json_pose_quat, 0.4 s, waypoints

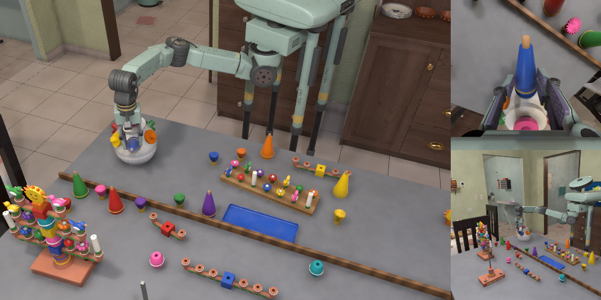R 817 -139 163, 0 0 -100, 75 -66 0, 41. Base. Camera 1468 773 1085, -60 -45 -66, -63 78 3
{"arm": {"position": [0.817, -0.139, 0.163], "rotation": [0.001, 0.910, 0.414, 0.000], "gripper": 0.041}, "base": [0.000, 0.000, 0.000]}

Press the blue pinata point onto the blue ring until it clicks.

{"arm": {"position": [0.812, -0.145, 0.158], "rotation": [0.001, 0.910, 0.414, -0.001], "gripper": 0.038}}
